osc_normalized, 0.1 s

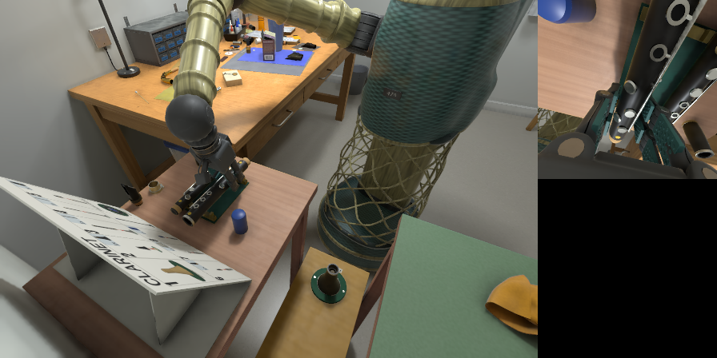R 788 -124 910, -31 -10 -95, 30 -95 0, 31. Base. Camera 1033 312 1369, -47 -54 -69, -73 68 -4

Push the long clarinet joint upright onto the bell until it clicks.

[-0.048, 0.104, 0.057, 0.025, -0.088, -0.007, 0.99, 0.000, 0.000, 0.000]
